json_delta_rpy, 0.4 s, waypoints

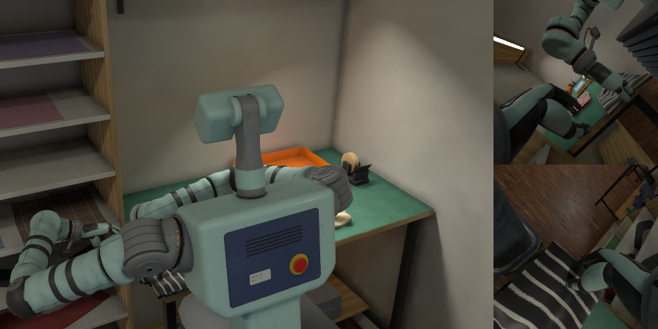R 386 110 16, -1 -57 -82, 1 82 -57, 14, tips 13 36 105, 18 62 105, 4 62 106. L 478 206 91, 0 -48 -88, 0 88 -48, 30, tips 13 -18 105, 18 -60 106, 4 -60 105. Base. Camera -853 535 1013, 78 -44 -44, -48 -88 2

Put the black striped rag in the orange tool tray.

{"right": {"position": {"x": 0.0, "y": -0.1, "z": -0.1}, "rotation": {"roll": 0.1, "pitch": 0.0, "yaw": 0.0}, "grip": 0.01, "thumb": {"thumb_x": 1.0, "thumb_y": 8.7, "thumb_z": -2.9}, "index": {"index_x": 0.0, "index_y": -6.0, "index_z": -1.0}, "middle": {"middle_x": 0.0, "middle_y": -5.0, "middle_z": -1.0}}, "left": {"position": {"x": 0.0, "y": -0.2, "z": 0.0}, "thumb": {"thumb_x": -0.1, "thumb_y": -0.1, "thumb_z": 0.0}, "index": {"index_x": 0.0, "index_y": 0.1, "index_z": 0.0}, "middle": {"middle_x": 0.3, "middle_y": -0.3, "middle_z": 0.4}}, "base": {"forward": 0.2, "left": 0.0, "turn_left": 0.0}}
